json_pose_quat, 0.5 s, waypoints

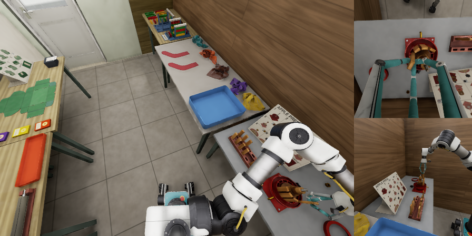R 65 -720 241, 0 1 -100, 98 -20 0, 5, tips 0 -15 199, 6 4 198, -2 4 199. Base. Camera 115 -14 1047, 52 -1 -85, -3 -100 -1
{"arm": {"position": [0.065, -0.720, 0.241], "rotation": [0.002, -0.776, -0.631, -0.004], "gripper": 0.005, "thumb": [0.000, -0.015, 0.199], "index": [0.006, 0.004, 0.198], "middle": [-0.002, 0.004, 0.199]}, "base": [0.000, 0.000, 0.000]}

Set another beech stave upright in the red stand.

{"arm": {"position": [0.065, -0.718, 0.187], "rotation": [0.000, -0.764, -0.645, 0.000], "gripper": 0.008, "thumb": [0.000, 0.000, 0.193], "index": [-0.011, -0.007, 0.190], "middle": [0.015, -0.009, 0.190]}}
